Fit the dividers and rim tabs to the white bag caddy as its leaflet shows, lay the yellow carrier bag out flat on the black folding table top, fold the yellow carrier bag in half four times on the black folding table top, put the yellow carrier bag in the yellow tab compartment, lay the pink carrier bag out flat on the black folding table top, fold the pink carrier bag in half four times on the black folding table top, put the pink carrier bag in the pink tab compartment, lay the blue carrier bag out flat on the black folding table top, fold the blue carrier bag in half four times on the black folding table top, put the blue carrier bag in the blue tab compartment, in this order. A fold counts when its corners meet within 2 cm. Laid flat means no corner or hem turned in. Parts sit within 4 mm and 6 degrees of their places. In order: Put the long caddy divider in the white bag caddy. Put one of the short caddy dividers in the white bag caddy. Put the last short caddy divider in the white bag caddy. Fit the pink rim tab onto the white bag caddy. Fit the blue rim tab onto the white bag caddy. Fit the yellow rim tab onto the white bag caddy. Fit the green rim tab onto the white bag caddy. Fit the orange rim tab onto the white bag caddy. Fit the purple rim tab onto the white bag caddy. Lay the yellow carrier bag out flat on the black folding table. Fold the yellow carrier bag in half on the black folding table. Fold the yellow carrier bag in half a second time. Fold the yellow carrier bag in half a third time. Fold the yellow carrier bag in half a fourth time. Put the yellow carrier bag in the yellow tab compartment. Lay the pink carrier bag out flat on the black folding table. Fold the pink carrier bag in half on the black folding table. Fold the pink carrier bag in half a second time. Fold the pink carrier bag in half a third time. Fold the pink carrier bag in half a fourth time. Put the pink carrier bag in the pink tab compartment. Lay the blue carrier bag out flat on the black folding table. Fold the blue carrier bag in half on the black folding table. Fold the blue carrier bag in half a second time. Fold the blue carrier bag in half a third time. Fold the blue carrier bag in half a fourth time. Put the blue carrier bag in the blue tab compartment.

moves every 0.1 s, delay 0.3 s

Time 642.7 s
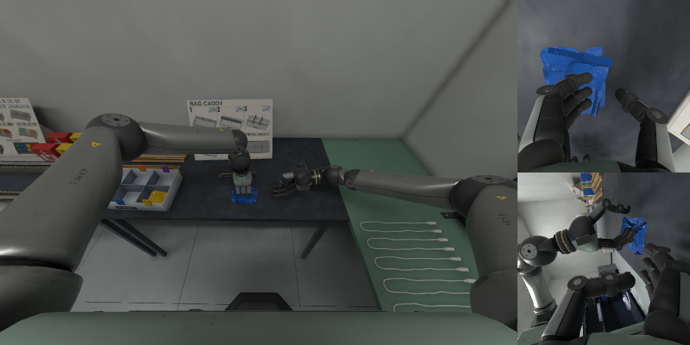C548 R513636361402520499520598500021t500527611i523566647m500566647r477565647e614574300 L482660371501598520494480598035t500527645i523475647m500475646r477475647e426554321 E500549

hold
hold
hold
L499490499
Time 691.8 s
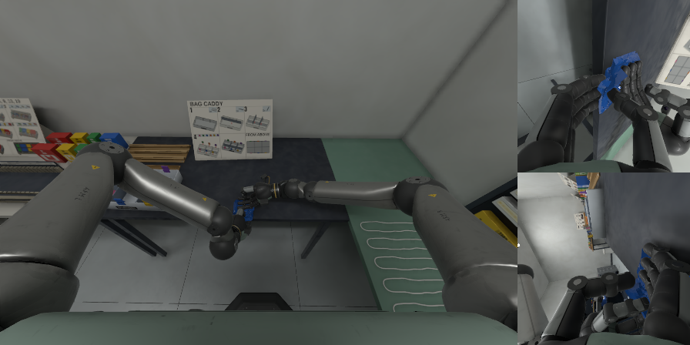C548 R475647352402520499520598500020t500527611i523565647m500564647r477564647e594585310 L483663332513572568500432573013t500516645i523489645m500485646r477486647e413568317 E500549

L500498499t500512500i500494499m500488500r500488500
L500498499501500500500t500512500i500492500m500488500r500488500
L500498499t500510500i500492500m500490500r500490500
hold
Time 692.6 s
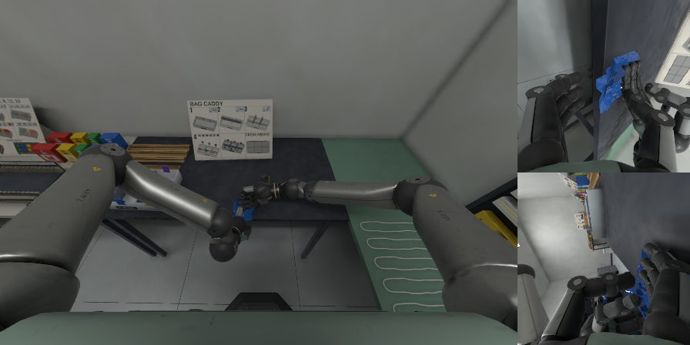C548 R475647352402520499520598500020t500527611i523565647m500564647r477564647e594585310 L483662331513571569500431572059t500539645i523462647m500462647r477463647e413569316 E500549

L499497498501500500500
L498496499
L496495499
L494495500
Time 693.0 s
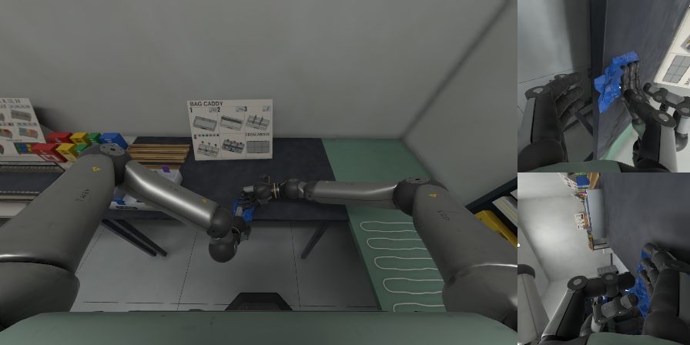C548 R475647352402520499520598500020t500527611i523565647m500564647r477564647e594585310 L482662331513571570500430571061t500540645i523461647m500461647r477461647e413569316 E500549

L493496500
L493498500
L493500500
L493501500
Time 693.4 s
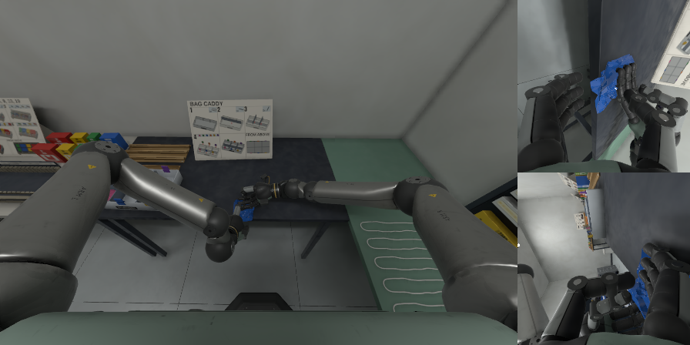C548 R475647352402520499520598500020t500527611i523565647m500564647r477564647e594585310 L481660332513570570500429571062t500540645i523461647m500461647r477461647e412567316 E500549

L495503499
L497505499
L499507499
L500509499
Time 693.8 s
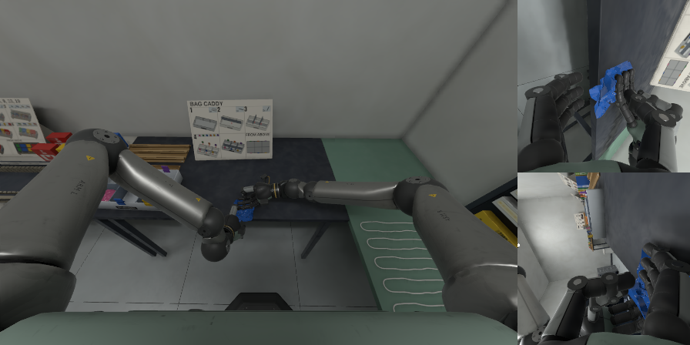C548 R475647352402520499520598500020t500527611i523565647m500564647r477564647e594585310 L477661332513570570500429571062t500540645i523461647m500461647r477461647e414560318 E500549

L500510499
L500509499
L500508498
L499506496
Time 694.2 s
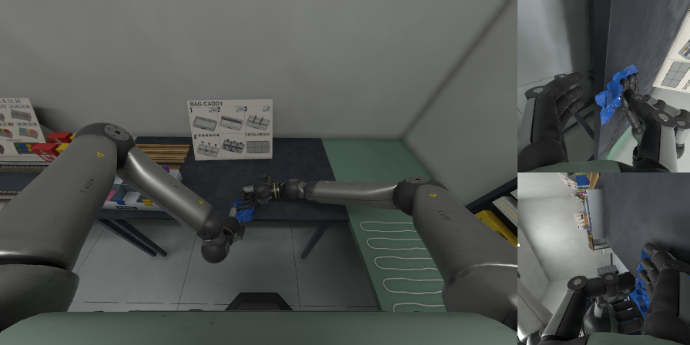C548 R475647352402520499520598500020t500527611i523565647m500564647r477564647e594585310 L477664332513570570500429571062t500540645i523461647m500461647r477461647e418558320 E500549

L500503494
L500502493
L500503493
L500503495
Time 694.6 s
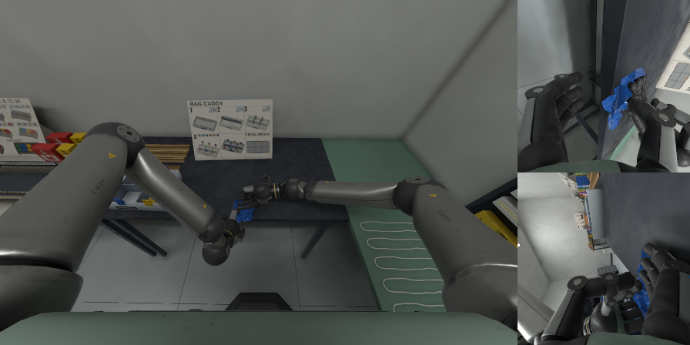C548 R475647352402520499520598500020t500527611i523565647m500564647r477564647e594585310 L476668331513570570500429571062t500540645i523461647m500461647r477461647e423558321 E500549

L500503497
L500503498
L500503498
hold
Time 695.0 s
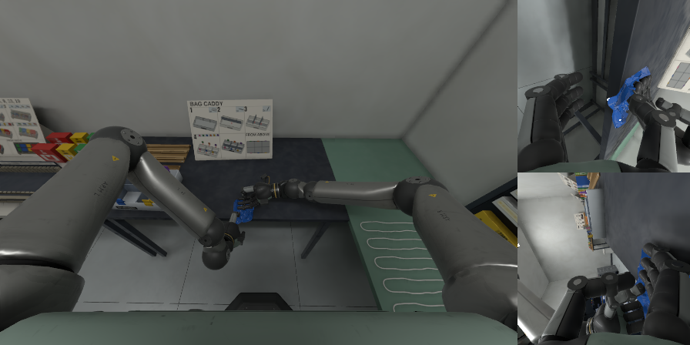C548 R475647352402520499520598500020t500527611i523565647m500564647r477564647e594585310 L477669329513570570500429571062t500540645i523461647m500461647r477461647e423561321 E500549

hold
hold
R500496499 Lt500497500
R500492499
R501492500 Lt500496499
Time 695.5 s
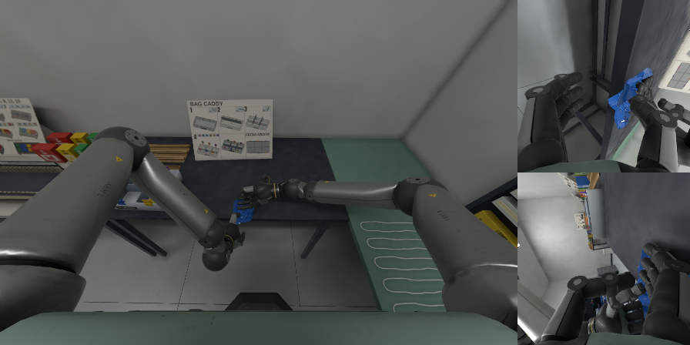C548 R475647352402520499520598500020t500527611i523565647m500564647r477564647e594585310 L477670329513570570500429570064t500543645i523461647m500461647r477461647e425561321 E500549

R503495500
R508497500 Lt500496499
R512497500
R514498500 Lt500495500
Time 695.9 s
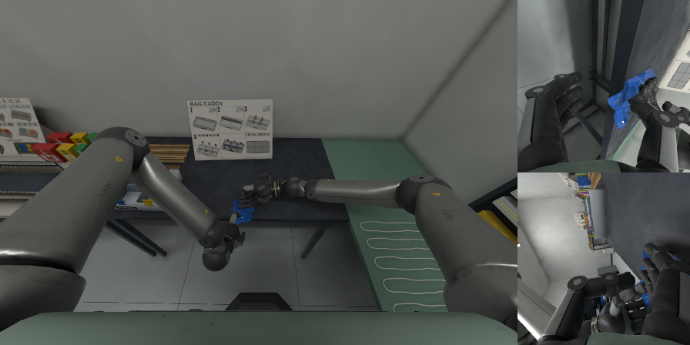C548 R475645352402521499521598500021t500527611i523565647m500565647r477565647e595584310 L477670329513570570500429570064t500542645i523461647m500461647r477461647e425561321 E500549

R514499501
R509499501
R505500500 Lt500495500
R502502499
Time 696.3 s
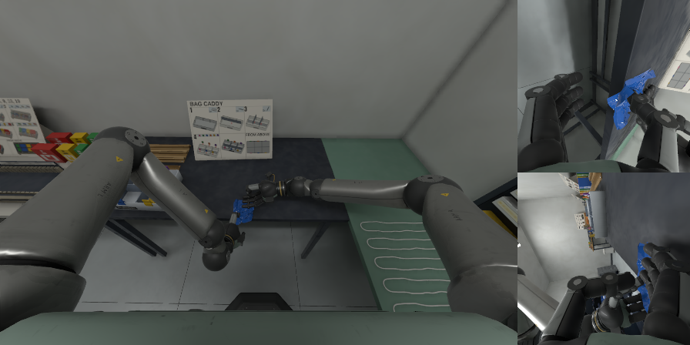C548 R480644352402520499520598500021t500527611i523565647m500565647r477565647e598583309 L477670329513570570500429570063t500542644i523461647m500461647r477461647e425561321 E500549

R501505499
R500507499 Lt500494500
R500507499
R500505499
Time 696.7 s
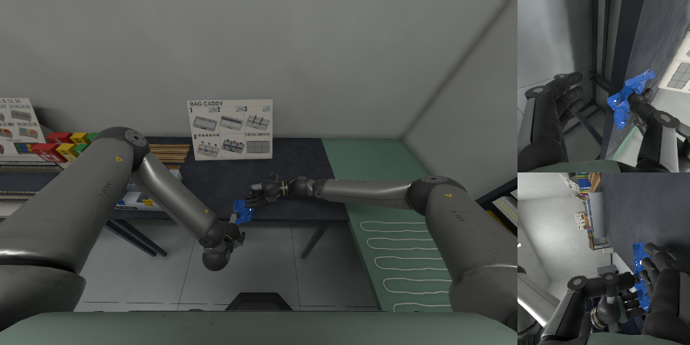C548 R483645353402520499520598500021t500527611i523565647m500565647r477565647e600582308 L477670329513570570500429570063t500542645i523461647m500461647r477461647e425561321 E500549

hold
R500501499500500499500
Ri500502499
Ri500503499
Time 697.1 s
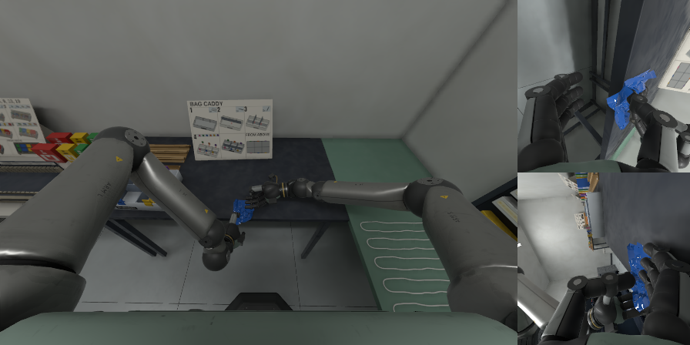C548 R483647353402520499520598500019t500527611i523565647m500564647r477564647e599584308 L476670329513570571500429570062t500541645i523461647m500461647r477461647e425561321 E500549

L499499500t500497501i500502500m500502500r500502500
Ri500504499 L496492506t500499500i500505500m500505500r500505500e495487501
L493485513i500509500m500509500r500509500e489478500
Ri500505498 L495486514t500501500i500511500m500511500r500511500e491480499
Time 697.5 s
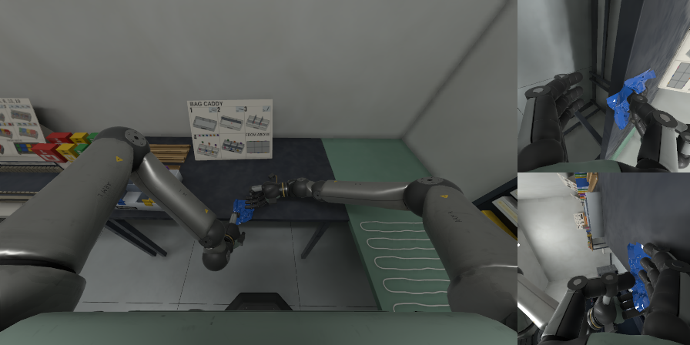C548 R483647353402521499521598500019t500527611i523565647m500564647r477564647e599584308 L477670329513570571500429570062t500541645i523461647m500461647r477461647e425561321 E500549

Ri500506498 L498491510i500512500m500512500r500512500e496487501
L500494504t500501500i500512500m500512500r500512500e498494500
Ri500506498 L500495498i500512500m500512500r500512500e496499499
L500495495t500498500i500501500m500501500r500501500e495502498
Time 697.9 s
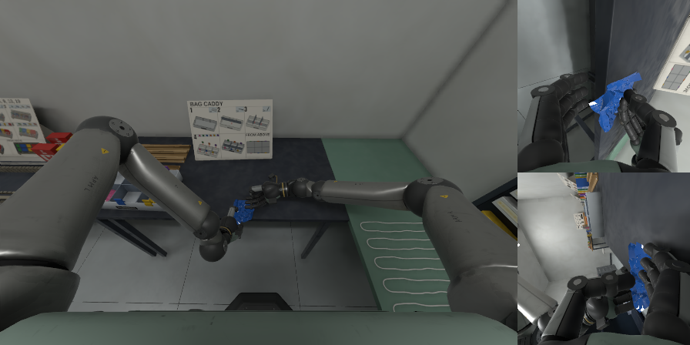C548 R483647353402521499521598500019t500527611i523565647m500564647r477564647e599584308 L475666334513570570500429571052t500540645i523470647m500470647r477470647e421555321 E500549

Ri500507499 L500496495t500492499i500501499m500500499r500501499e494503499
Ri500506499 L500499496t500490499i500501499m500500499r500501499e498502499
L500501497t500490499m500502499r500503499e502501500
Ri500505499 L500500498t500500501i500503500m500503500r500503500e502500501
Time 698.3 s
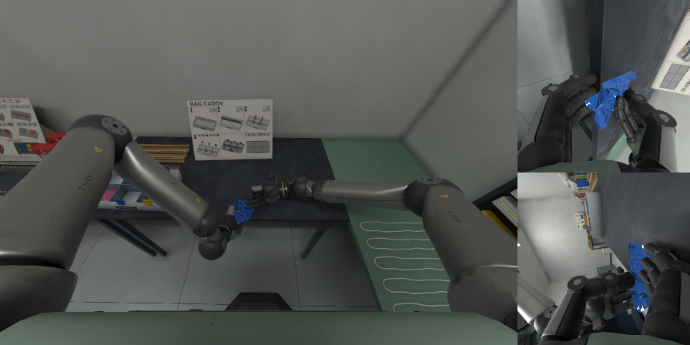C548 R483647353402521499521598500020t500527611i523566646m500564647r477564647e599584308 L475663333513570570500429571043t500540645i523480647m500480647r477480647e419554320 E500549

Lt500499501i500504501m500504501r500504501e500500500
Lt500497501
Ri500505498 Lt500492500i500504500m500504500r500503500
Ri500505497 L500499499t500489500m500503500
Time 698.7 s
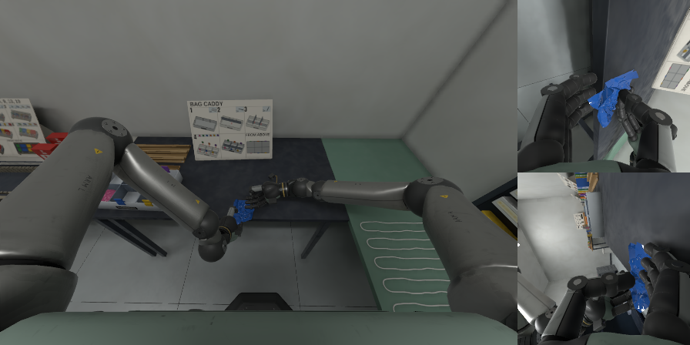C548 R483647353402521499521598500020t500527611i523566647m500565647r477564647e599584308 L474664332513570570500429571034t500532645i523481646m500481646r477482646e418555320 E500549

Lt500488500
Ri500505497 Lt500499500r500502500
Lt500497501i500503500m500503500r500502500
Lt500496501r500502500
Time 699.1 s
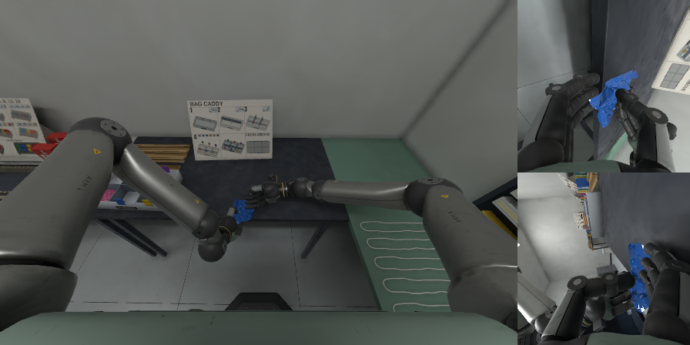C548 R483647353402521499521598500020t500527611i523566646m500564647r477564647e599584308 L474664332513570570500429571023t500525645i523485647m500485647r477485647e418555320 E500549

Ri500505500 Lt500496501m500503500r500503500
Ri500502501 Lt500495500m500504500r500503500
Ri500499502 Lt500494499i500501500m500504499r500503500
Ri500499502 Lt500494499m500504499
Lt500494499m500504499
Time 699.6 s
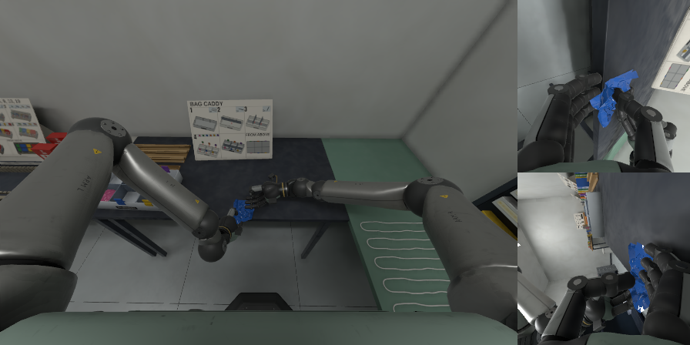C548 R483647353402521499521598500020t500527611i523566645m500564647r477564647e599584308 L474664332513570570500429571015t500520646i523488647m500488647r477487647e418555320 E500549

Ri500501500 Lt500494499
Ri500502499 Lt500494499
Ri500504497 Lt500495499m500504499
Ri500505496 Lm500505498
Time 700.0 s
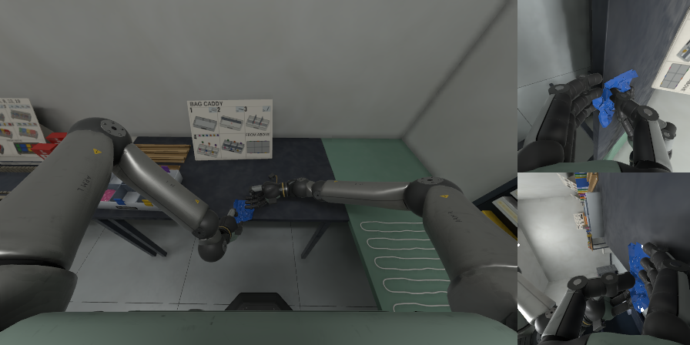C548 R483647353402521499521598500019t500527611i523565648m500564647r477564647e599584308 L474664332513570570500429571005t500515645i523488647m500492646r477490647e418555320 E500549

Ri500505496
Ri500506497
hold
Ri500505500
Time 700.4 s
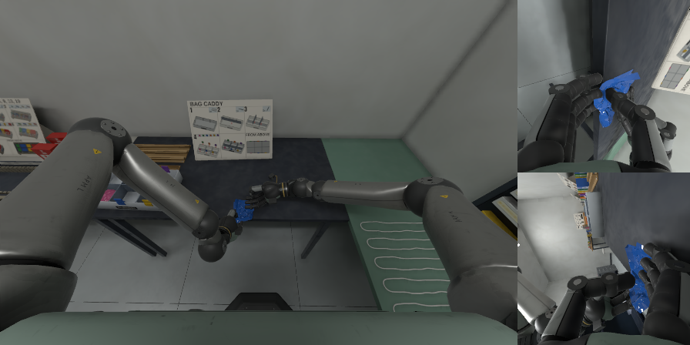C548 R483647353402521499521598500019t500527611i523565646m500564647r477564647e599584308 L474664332513570570500429571000t500510645i523489646m500492646r477490647e418555320 E500549

Ri500500502 L500499500
Ri500497503 L500499501m500505498
Ri500496503
Ri500498502
Ri500501500
Ri500502498
R500496499i500502498
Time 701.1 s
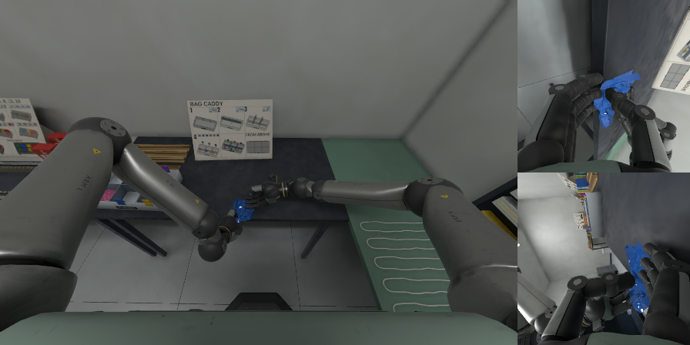C548 R483647353402521499521598500019t500527611i523564648m500564647r477564647e599584308 L474664333513570570500430571000t500510645i523489647m500492646r477490647e418555320 E500549

R500489499
R500486500
R500487499i500501500 Lm500504498
R502491499
R505495498
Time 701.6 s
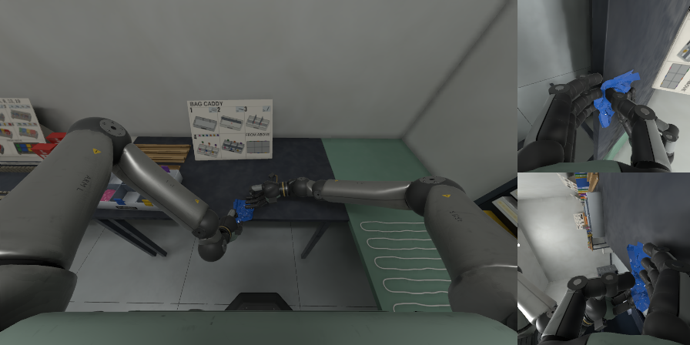C548 R483645353402521499521598500020t500527611i523565647m500565647r477565647e600583308 L474664332513571570500430571000t500510645i523489647m500492646r477490647e418555320 E500549

R510498497
R514499496
R513499496 Li500501500
R510499497
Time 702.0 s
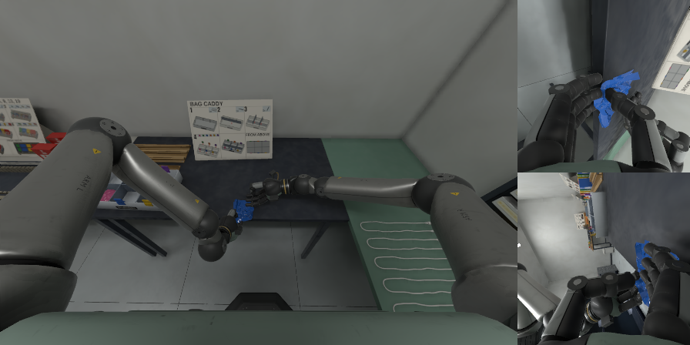C548 R484642352402521499521598500021t500527611i523566647m500565647r477565647e602580308 L474664333513571570500430571000t500510645i523488647m500492646r477490647e418555320 E500549

R505500497 Li500502500
R502503498
R501506499
R500508499 Li500501500
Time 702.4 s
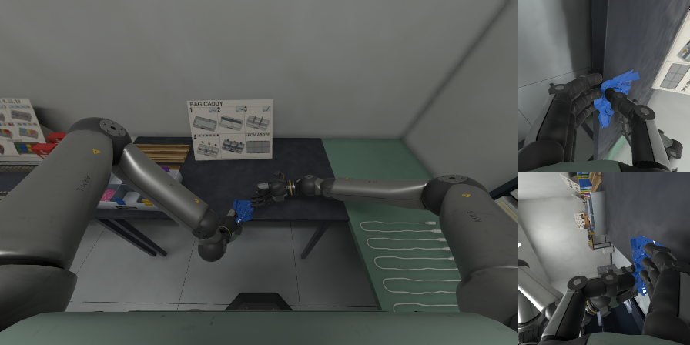C548 R489641351402521499521598500021t500527611i523566647m500565647r477565647e606579306 L474664333512571570500430571000t500510645i523488647m500492646r477490647e418555320 E500549

R500511499
R499512499
R499508499
hold
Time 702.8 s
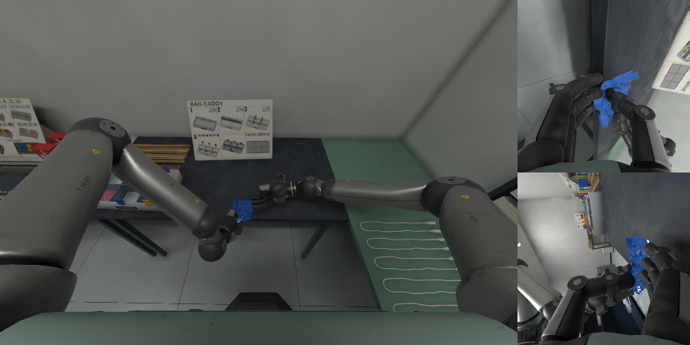C548 R490644351402521499521598500021t500527611i523566647m500565647r477565647e605580305 L474663333512571570500430571000t500510645i523488647m500492646r477490647e417555320 E500549

R500502499m500501499
Ri500502499m500502499r500502500
Ri500504498m500504498r500503499
Ri500505498m500505498r500505499
Ri500507498m500507498r500507498
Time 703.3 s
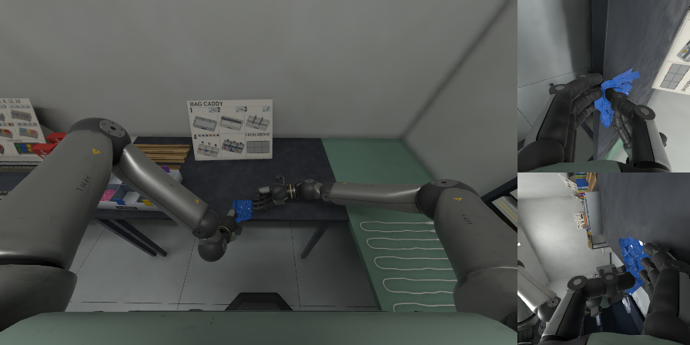C548 R490647351402521499521598500020t500527611i523564647m500564647r477564647e604582305 L474664333512571570500430571000t500510645i523488647m500492646r477490647e417555320 E500549

R500500499i500507498m500507498r500507498 L501499500t500503500m500497501r500499500
R500497499 L501498500t500508500i500497500m500492501r500495500
R501493499i500499501m500499501r500499500 L500497499t500513500i500492499m500487501r500492500
R501493499i500497502m500497502 L500496498t500512500i500488499m500487500r500489500
R499494499i500496502m500496502r500497501 L501496497t500512500i500487499m500489500r500488500
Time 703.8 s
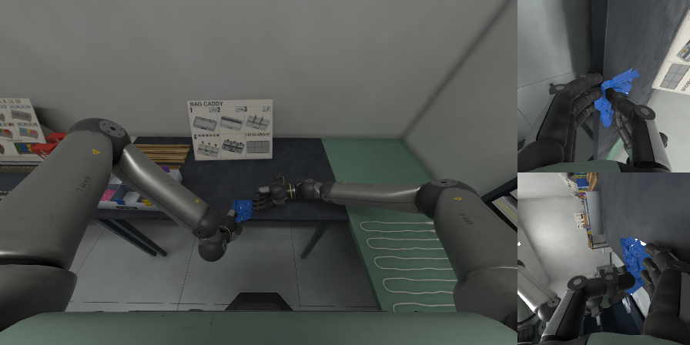C548 R490647351402521499521598500022t500527611i523567646m500567646r477567646e604582305 L474663333512570570500430571002t500511645i523488647m500491646r477490647e417555320 E500549

R497497498 L500496497t500511500i500489500m500490500r500488500
R496499498t500500499i500500499 L500497498t500512500i500490500m500489500r500488500
Rt500500497i500500499m500500499 Lt500512500i500490501m500488500r500488500
Rt500500498 Lt500513500i500488501m500488500r500488500
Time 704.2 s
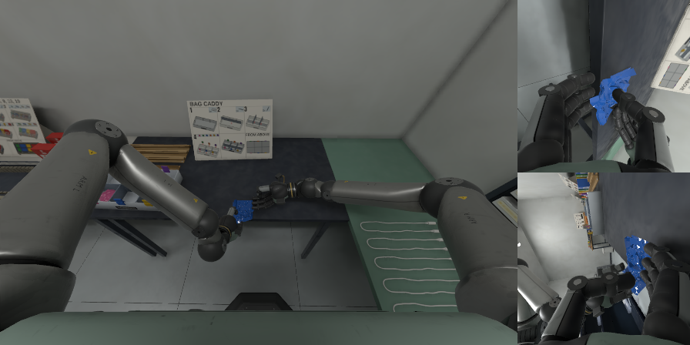C548 R490645351402521499521598500021t500527611i523566647m500566647r477566646e605581305 L474662332512570570500429571026t500522645i523478646m500479646r477480647e416556319 E500549

L500499499t500513500i500488500m500488500r500488500
Rt500500501m500501500 Lt500513500i500488500m500488500r500488500
R499499499t500500502 L500499498500500499500t500513500i500488500m500488500r500488500
R498499499 L501499497t500513500i500488500m500488500r500488500
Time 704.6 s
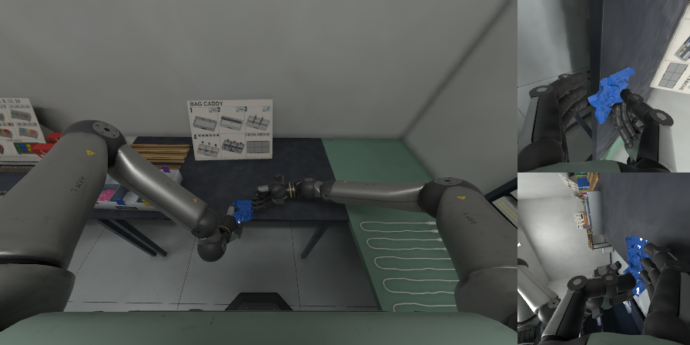C548 R489645351402521499521598500020t500527609i523565646m500565647r477566647e605581305 L475662332513570570500429571055t500537645i523464647m500464647r477465647e415556319 E500549

R498500499 L501498498t500513500i500488500m500488500r500488500
R499501499 L500498498t500512500i500489500m500489500r500489500
R499502499 L500497499
R499504499
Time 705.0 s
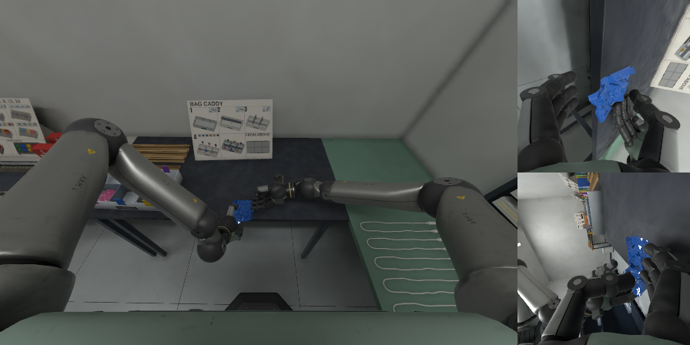C548 R489645351402521499521598500021t500527610i523565646m500566647r477566647e605581305 L475662332513570570500430571083t500551645i523450647m500450647r477451647e416555319 E500549

R500505499 L500498499
R500506499 L501498498
hold
R500502498500500500500i500501500 L500499499
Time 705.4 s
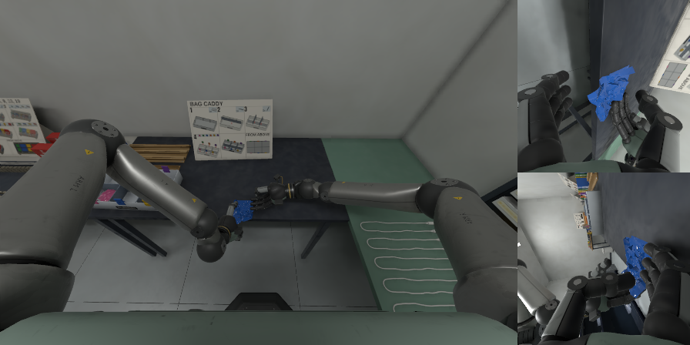C548 R488646351402521499521598500021t500527611i523565646m500566647r477566647e604582305 L475661332513570570500429571100t500559645i523442647m500442647r477442647e415555319 E500549

L500498499
hold
Ri500503500
Ri500504499
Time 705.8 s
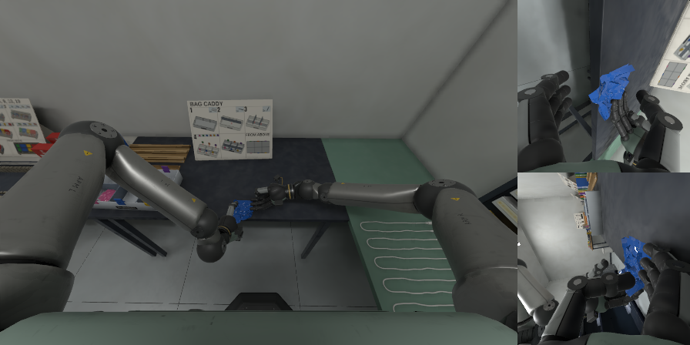C548 R488647351402521499521598500019t500527611i523564647m500564647r477564647e603583306 L475661331513570570500429571101t500560645i523441647m500441647r477442647e414556319 E500549

Ri500505499
Ri500507498
Ri500508498 L501499499
Ri500509497
Ri500510497
L500499500
Ri500511496 L501499501
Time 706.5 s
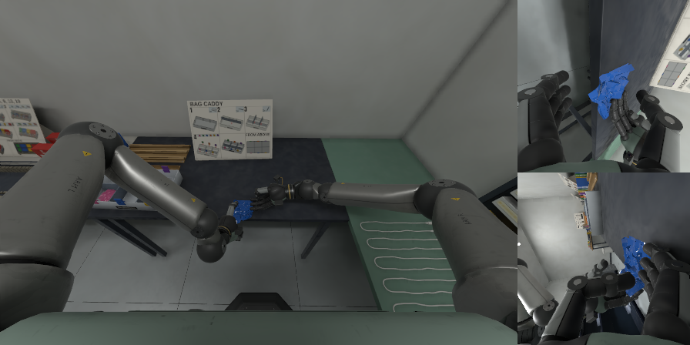C548 R489647351402521499521598501019t500527611i523565647m500564647r477563647e603583305 L475660331513570570500429571101t500561645i523441647m500441647r477442647e413557318 E500549

L502500502
Ri500511496 L504502505
Ri500511496 L505503507
L506504507
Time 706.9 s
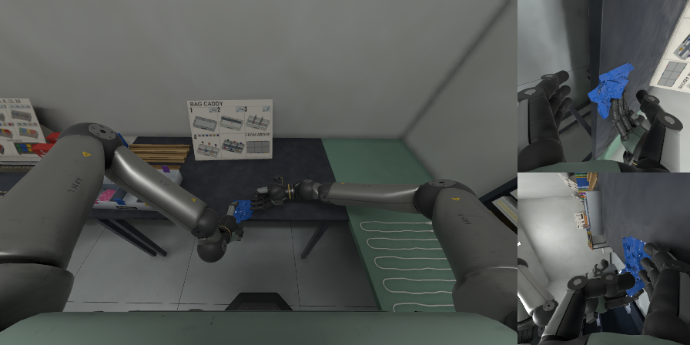C548 R488647351402521499521598501019t500527611i523565647m500564647r477564647e603583306 L475660332513570570500429571101t500561645i523441647m500441647r477442647e413557318 E500549

L506504507
L506505506
Ri500511497 L505505505
Ri500510497 L505506504
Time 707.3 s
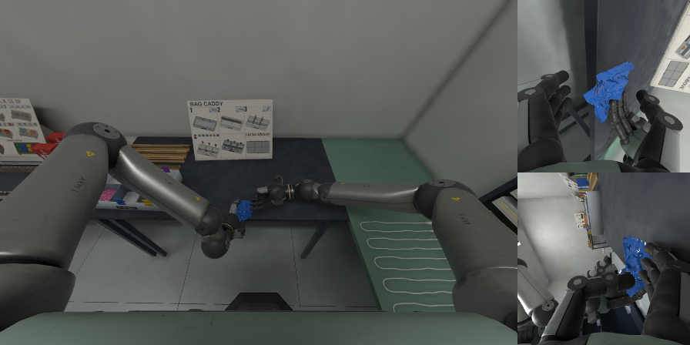C548 R488647351402520499520598501020t500527611i523566646m500564647r477564647e603583306 L477662335513570570500429571102t500561645i523441647m500441647r477442647e415557319 E500549

L506507504
Ri500509497 L505508503
L503508502
Ri500509498 L501508501
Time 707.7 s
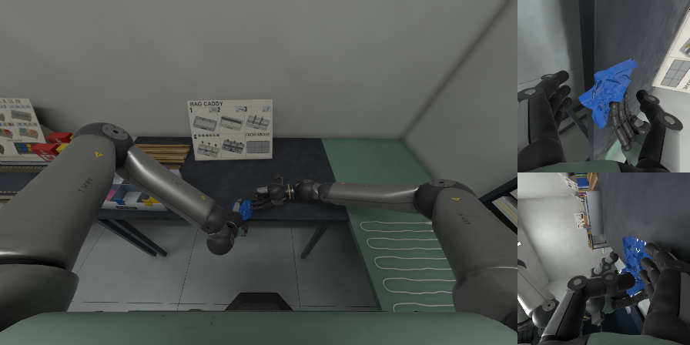C548 R488647351402520499520598501020t500527611i523566647m500565647r477564647e603583306 L480664337513570570500429571102t500561645i523441647m500441647r477442647e418558320 E500549

L500508500
Ri500508498 L499508500
L500507500
Ri500508496 L499504499
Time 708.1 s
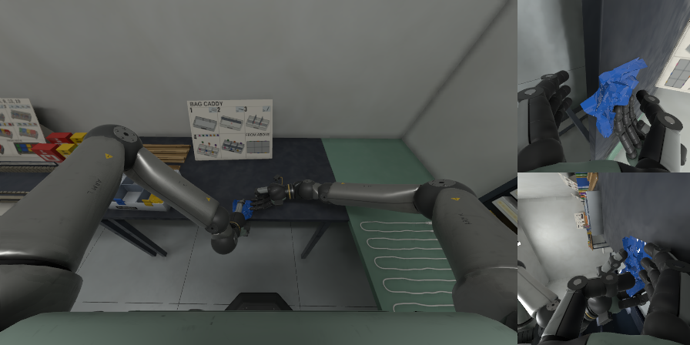C548 R488647351402520499520598501020t500527611i523566647m500565647r477564647e603583306 L481668339513570570500429571102t500561645i523441647m500441647r477442647e422559321 E500549

L498502499
Ri500509496 L497501500
L496501501
L496500500e498498500
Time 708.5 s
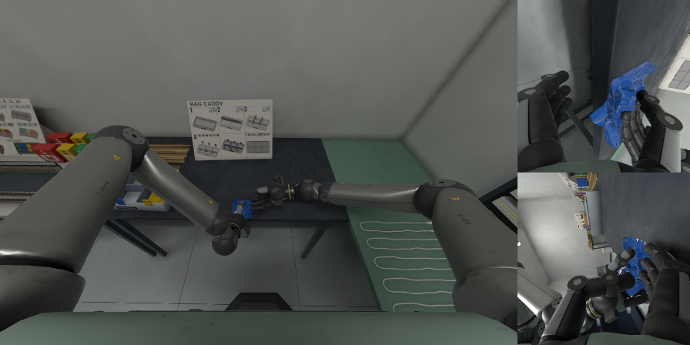C548 R488647351402520499520598501020t500527611i523566647m500564647r477564647e603583306 L481671339513570570500429571102t500561645i523441647m500441647r477442647e425560321 E500549

Ri500509498 L495500500e495499499
Ri500507499 L494500500e493499499
Ri500505499 L495500500e490501498
Ri500505499 L495500500e488503497
